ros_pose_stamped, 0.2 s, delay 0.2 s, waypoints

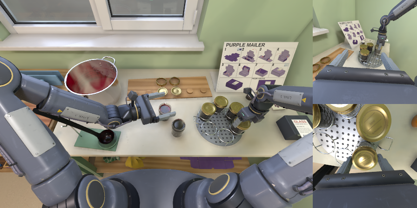R 399 -425 101, 0 0 -100, 29 -96 0, 73. L 403 -44 255, 36 -92 -15, -93 -37 0, 96. Base. Head 0 54. Camera 45 -1 757, 58 0 -81, 0 -100 0
right_pose: {position: {x: 0.3988, y: -0.4246, z: 0.1010}, orientation: {x: 0.989, y: 0.148, z: -0.001, w: 0.000}}
right_gripper: {position: 0.0726}
left_pose: {position: {x: 0.4031, y: -0.0444, z: 0.2547}, orientation: {x: 0.625, y: -0.426, z: 0.541, w: 0.367}}
left_gripper: {position: 0.0962}
base: {forward: 0.0000, left: 0.0000, turn_left: 0.000}
head: {pan: -0.001, tilt: 0.951}

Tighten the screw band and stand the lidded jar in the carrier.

right_pose: {position: {x: 0.3982, y: -0.4251, z: 0.0999}, orientation: {x: 0.990, y: 0.142, z: 0.000, w: 0.000}}
right_gripper: {position: 0.0806}
left_pose: {position: {x: 0.4030, y: -0.0455, z: 0.2544}, orientation: {x: 0.626, y: -0.429, z: 0.537, w: 0.368}}
base: {forward: 0.0001, left: -0.0008, turn_left: 0.001}
head: {pan: 0.002, tilt: 0.950}
